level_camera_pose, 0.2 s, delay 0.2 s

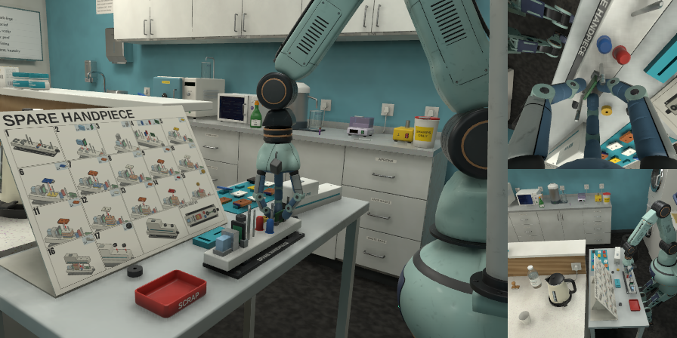R 64 269 810, 6 100 -1, -81 6 58, 16, tips 0 -18 146, 13 8 146, -12 8 146. Base. Camera 327, 1 22 98, 100 -4 0
R516567453506600499419506558016t500500500i500500500m500500500 B500500500

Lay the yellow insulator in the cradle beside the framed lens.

R516566453506600499419506558029t500491500i510505500m489505501
